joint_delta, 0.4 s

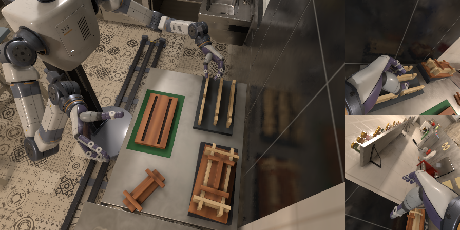R joints 31 34 -4 134 -6 -80 126, 573 -333 410, 96 27 4, 27 -96 -3, 96, tips 15 -12 123, 21 106 124, 4 106 125, -13 107 122, -28 104 102. L joints 34 36 -20 95 61 -52 54, 667 189 166, 21 -82 -54, -97 -25 1, 25, tips 15 -27 124, 21 -66 125, 4 -67 125, -12 -69 122, -28 -71 109. Torso joints 762. Base. Camera 839 -497 945, -25 46 -85, 88 48 1

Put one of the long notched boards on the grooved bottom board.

R500500500501501500500500 L578437428364413498464502t500501500i500498501m500500500r500500500l500500500 B500500500
